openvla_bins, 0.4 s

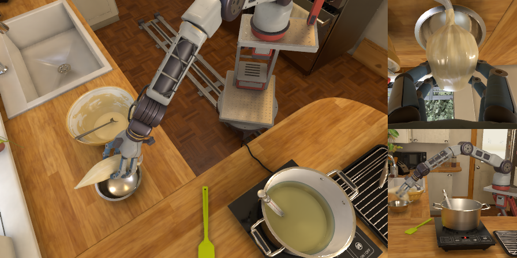R -261 125 793, -54 70 46, 53 71 -46, 56, tips 18 -38 146, 18 35 147, -18 31 147, -18 -33 147. Base. Camera 875, -5 -51 -86

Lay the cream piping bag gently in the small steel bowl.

123 143 146 128 128 128 84 128 128 128 128 128 128 128 128 128 128 128 128 128 128 128
